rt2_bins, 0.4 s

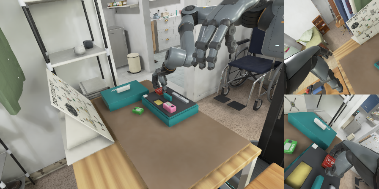R 524 -387 906, 0 0 -100, -1 -100 0, 39, tips 16 18 123, 26 73 124, 6 73 124, -13 42 56. L 606 -9 1187, 0 0 -100, -100 0 0, 96, tips 17 13 122, 29 -106 123, 6 -107 125, -18 -107 121. Camera 953 249 1330, -39 -77 -50, -85 51 -13

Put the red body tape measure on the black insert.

0 127 128 125 128 128 128 192 128 128 128 128 128 128 128 128 128 128 128 128 128 128 128 128 128 128 0 128 128 128 128 128 128 128 128 128 128 128 128
